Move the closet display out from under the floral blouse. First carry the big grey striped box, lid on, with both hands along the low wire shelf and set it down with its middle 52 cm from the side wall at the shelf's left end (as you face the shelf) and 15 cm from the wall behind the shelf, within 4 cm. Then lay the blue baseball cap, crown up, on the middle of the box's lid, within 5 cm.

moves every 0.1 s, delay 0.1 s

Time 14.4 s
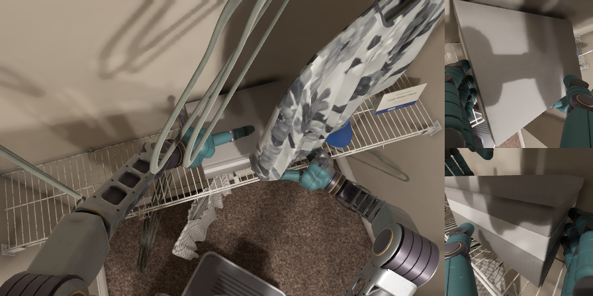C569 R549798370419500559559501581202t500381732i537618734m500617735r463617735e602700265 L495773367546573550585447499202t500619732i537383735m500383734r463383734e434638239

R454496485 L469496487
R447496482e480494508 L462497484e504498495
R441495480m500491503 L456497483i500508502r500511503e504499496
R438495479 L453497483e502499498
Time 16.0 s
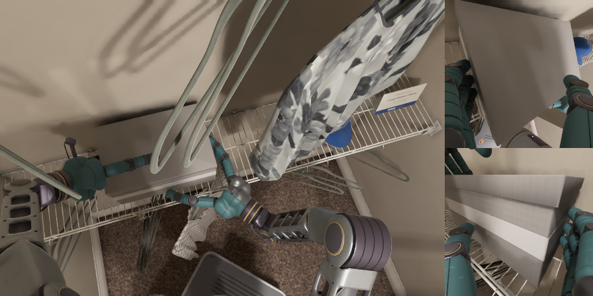C569 R471794344420501560560501580202t500381732i537617734m500616735r463616735e571688271 L416768341547573550584446499202t500619732i537384735m500383735r463383734e438637234

R448503481 L462506485
R456506483m500493502r500497501 L470508488
R464508486r500497501 L478509490i500506503
R473508489 L487510493
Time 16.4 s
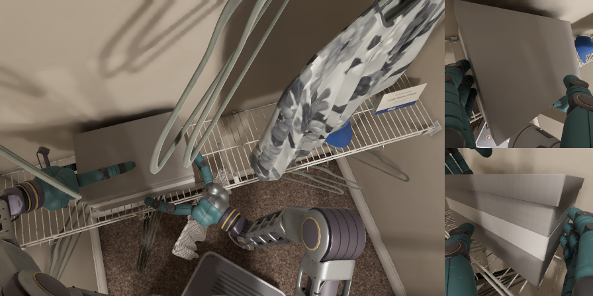C569 R453796338420500559559501580202t500381732i537617734m500616735r463616735e560691276 L398771335547573550584446499202t500619732i537383734m500383734r463383734e429639239

R482507492 L496509496
R489506493r500498501 L502508498
R492505495 L506507499i500506502r500512504
R493503496i500488505 L507505499
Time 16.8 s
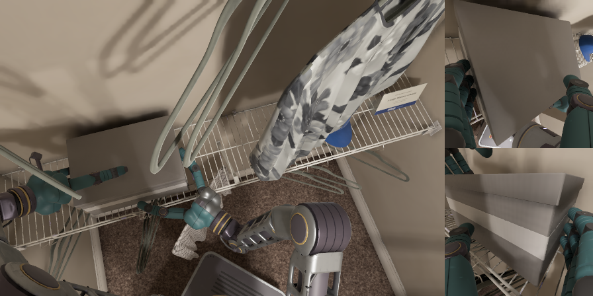C569 R447801336419500559559501581202t500381732i537617734m500616734r463616735e556696279 L392775333547573550584446499202t500619732i537383735m500383734r463383734e424641241

R493502496 L507503499
Ri500487505m500493503r500497501
hold
Rr500497500
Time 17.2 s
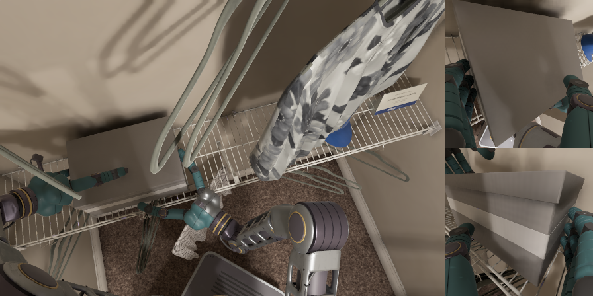C569 R446802335419500559559499581202t500381732i537618735m500617734r463617735e555698280 L392778332546573550585447499202t500619732i537383735m500383734r463383734e423641242

Ri500486504 Lm500510504
Li500507502
Rr500498501 Lr500512505
Lm500510503
hold
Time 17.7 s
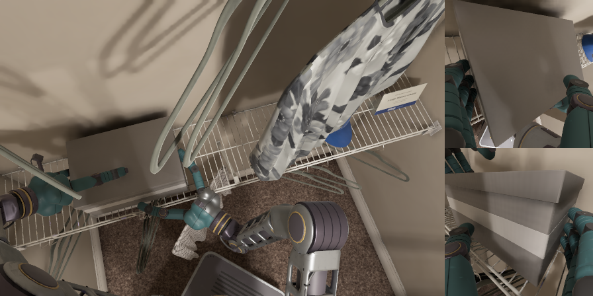C569 R446802335419500559559499581202t500381732i537617734m500617735r463616734e555698280 L392778332546574550585447500202t500619732i537383735m500383735r463383735e423641241

R496500497r500498501 L506498500
R499500497i500486505 L502498499r500512504
R503500498 L496498497r500512503
R508499500r500499501 L490497495
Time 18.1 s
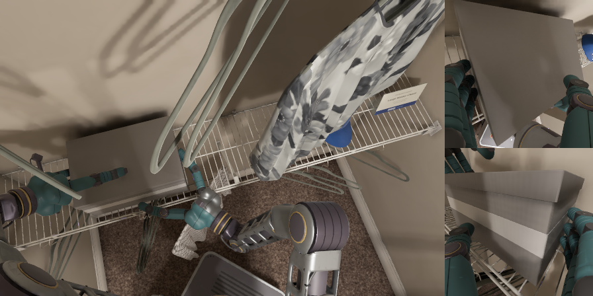C569 R447802336419500558558499581202t500381732i537616735m500615735r463615735e556698280 L391778332547573549585447499202t500619732i537385735m500385735r463385736e423641242

R517498500r500501500 L484491491i500503501m500505502r500508502
R527497501i500492502m500499500e515496496 L478483488i500497499m500502501r500504501
R539497501i500500499m500505498r500502499 L474473483i500495498m500495498r500495499
R545496500i500510497m500506498 L474466480499500501500i500495498m500493497r500491497
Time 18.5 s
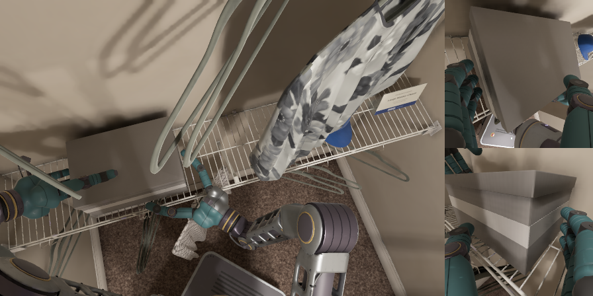C569 R453802336417500556556499583201t500381732i537605739m500610737r463615735e560696279 L385775330549572549583445498200t500619732i537388736m500391737r463394738e420643243

R552497499i500511496m500505498 L473463476497499504500m500493498r500491497
R556495498i500508497 L472463472496497507500m500496499
R559495497 L470466468494495510500r500497499e526492491
R560495497500501500500 L469469465492495512500e530492492
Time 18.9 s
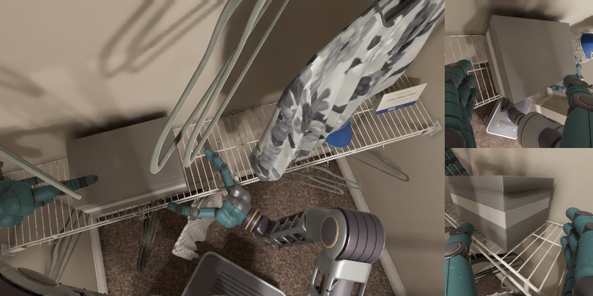C569 R473802336417501555555500583202t500381732i537615735m500616735r463617734e573693274 L374762321544576548586449501202t500619732i537384735m500384735r463385735e425640240

R560495498500502500500i500501500 L468472464491494514500
R559495500501503500500e527496486 L468473465491494515500
R559495501501504499500e525496486 L470476467492495514500
R559497502501505499500e524496486 L474479472493496512500
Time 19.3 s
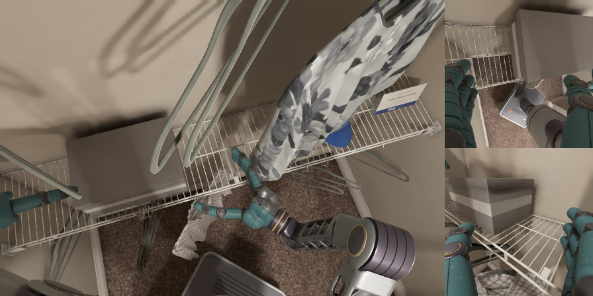C569 R500800336418502558558499582202t500380732i537617734m500617734r463617734e586690267 L359750305523588541594468515202t500620732i537384734m500383735r463384735e437637236

R560496504501506499500e524497485 L481485479494497508500
R559497505501507499500 L488489486496497506500
R559496505501507498500 L494494493
R559496505501507498500
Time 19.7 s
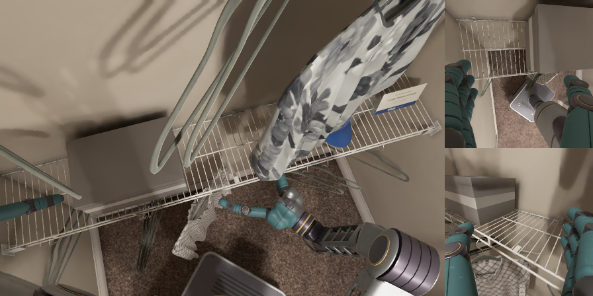C569 R524800338424503564564497577202t500380732i537617735m500617734r463617734e595688261 L352745298512593536596480521202t500620732i537384734m500383735r463384735e444636235

R560496504501507498500
R559496504501508498500e517498487
R559497504501508498500e515499488 L501498498
R558496504501508498500e515500488
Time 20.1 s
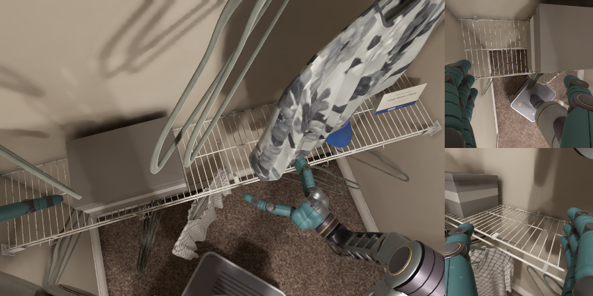C569 R548799341430505571571495570202t500380732i537617735m500617734r463617734e603686254 L352745298512593535596480521202t500620732i537384734m500383735r463384735e444636234

R559497505501508498500e516501488
R558495505501507498500e515501488
R558496506500507498500e513501489
R557495508500508497500e510500490
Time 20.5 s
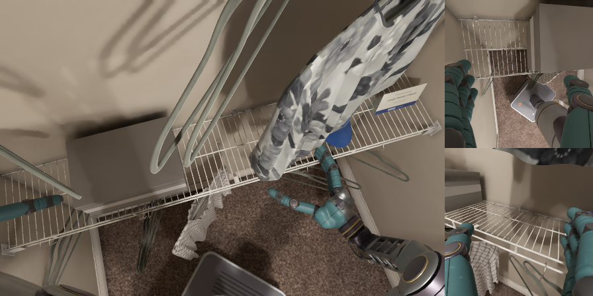C569 R569798343436506577576492564202t500380732i537617735m500617734r463617734e609686248 L352744298512593535596480521202t500620732i537384734m500383735r463384735e444636234

R556494511499508497500
R554493514498507496500
R553491519496507496500
R552490522495507495500
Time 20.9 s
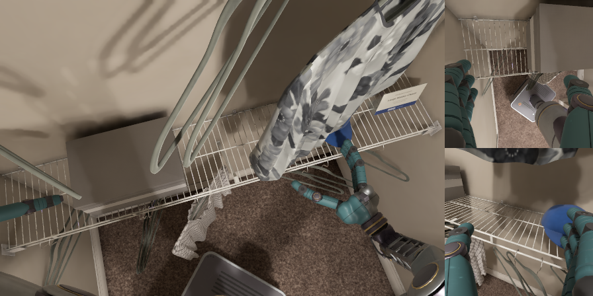C569 R592797348443510582581490558202t500380732i537617735m500617734r463617734e613685244 L352745298512593535596480521202t500620732i537384734m500383735r463384735e444636234

R550488525494507494500e493491498
R548489526494507494500e491492501
R545489526494507494500e492494502
R542490524495507494500e494497502
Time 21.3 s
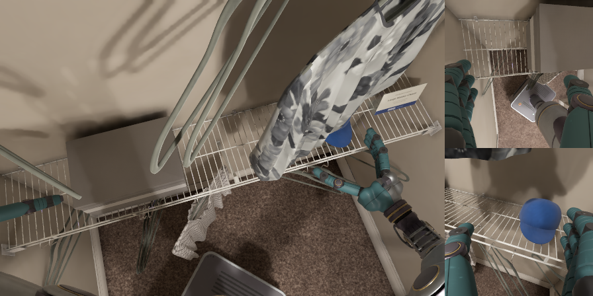C569 R615794360451522584585489552202t500380732i537617735m500617734r463617734e612682243 L352745298511593535596480521202t500620732i537384734m500383735r463384735e444636234

R534491519496506495500e494497502 L500498498
R526493515497505496500e495499503
R518494510498504497500
R511496506
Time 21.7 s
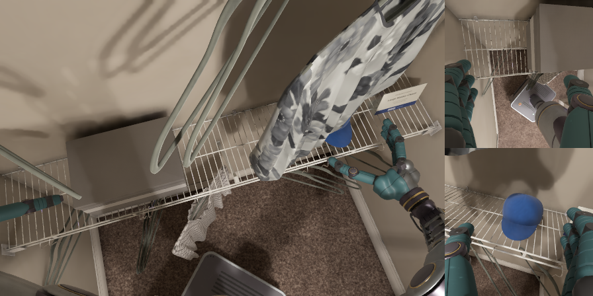C569 R628792368456530585586487549202t500380732i537617735m500617734r463617734e610682244 L352744298511593535596480521202t500620732i537384734m500383735r463384735e444636234

R504497502500503499500
R501498500
hold
hold
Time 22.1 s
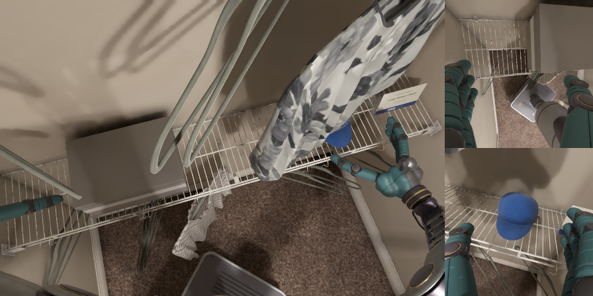C569 R631791369459531586587487547202t500380732i537617735m500617734r463617734e610681244 L352745298511593535596480521202t500620732i537384734m500383735r463384735e444636234

hold
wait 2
L501499498
hold
hold
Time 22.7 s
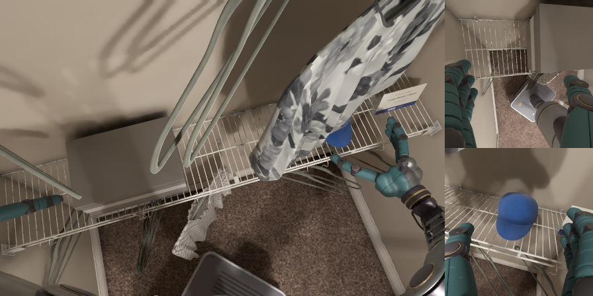C569 R630791369459531586588487546202t500380732i537617735m500617734r463617734e610681244 L352745298511593535596480521202t500620732i537384734m500383735r463384735e444636234

hold
R498500503
R495502508500499500500
R490506518
R486509526
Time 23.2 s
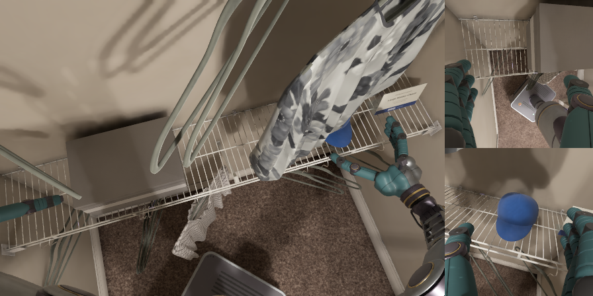C569 R629792371459531586587487547202t500380732i537617735m500617734r463617734e609682245 L352745298511593535596480521202t500620732i537384734m500383735r463384735e444636234

R482512534501499500500
R480514537e491521526 L500498498
R480514539
R480514538500501499500
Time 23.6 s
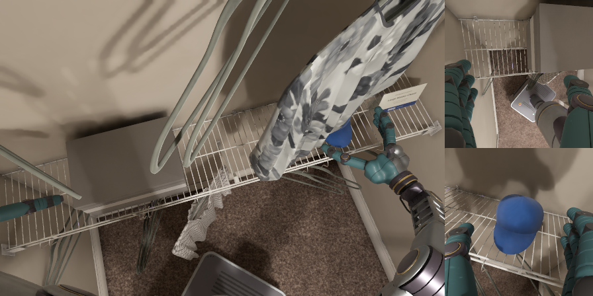C569 R623797384456531585586487549202t500380732i537617735m500617734r463617734e608689253 L352745298511593535596480521202t500620732i537384734m500383735r463384735e444636234

R482513535
R483512532t500503500i500497500m500497500r500497500 L501498498
R486511528t500505500i500495500m500495500r500494500
R488510523t500505500i500495500m500495500
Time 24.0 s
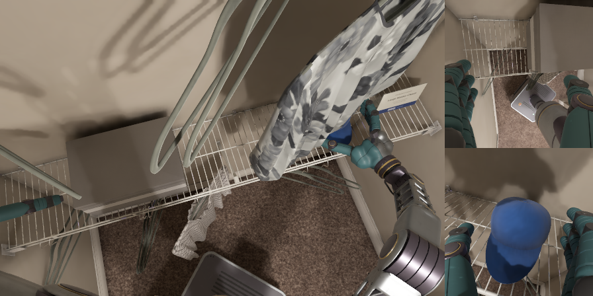C569 R615803399456531584586487550202t500381732i537616735m500616735r463616734e604697262 L352745298511593535596480521202t500620732i537384734m500383735r463384735e444636234

R491507519t500504500i500496500m500495500r500495500e492514514
R493505514t500503500i500496500m500495500r500495500
R496501510t500503500i500496500m500496500r500495500
R497501505t500503500i500496500m500496500r500495500
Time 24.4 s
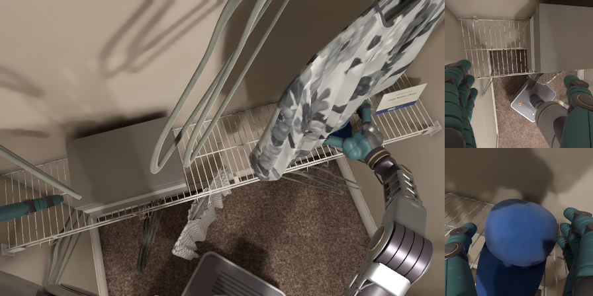C569 R610807408457531584586487549192t500387732i537609735m500608735r463608735e601703267 L352745298511593535596480521202t500620732i537384734m500383735r463384735e445636234

Rt500503500i500496500m500496500r500495500
Rt500503500i500496500m500496500r500499500
R501498499t500503500i500496500m500496500r500501500
Rt500504500i500496500m500496500r500502500
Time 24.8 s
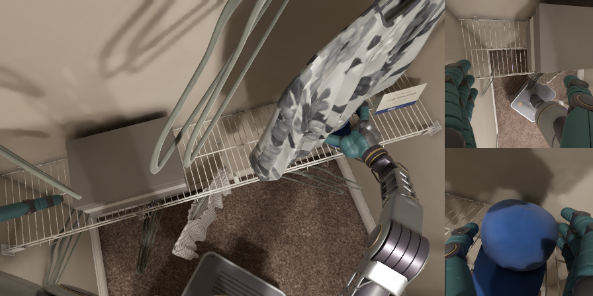C569 R609808409457531585586486548183t500391732i537603735m500602735r463603735e601704268 L352745298511593535596480521202t500620732i537384734m500383735r463384735e445636234

Ri500497500m500496500
Rt500504500i500497500m500496500
R500498498t500503499i500497499m500496499
Rt500499500i500497500m500501500
